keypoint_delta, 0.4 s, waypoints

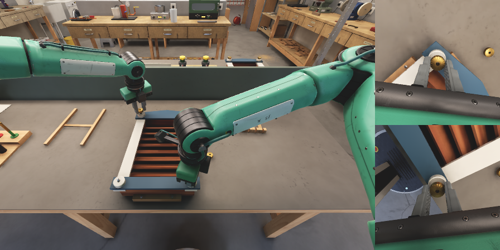R 13 438 223, 0 100 1, 31 -1 95, 25. L -209 429 542, -10 99 12, 77 0 64, 25. Base. Head 0 44. Camera 541, 0 70 72, 100 0 0

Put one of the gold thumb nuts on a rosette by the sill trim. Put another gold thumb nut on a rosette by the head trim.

R500500500507499523492500476 L500503500482500484520500516 B500500500 E504500
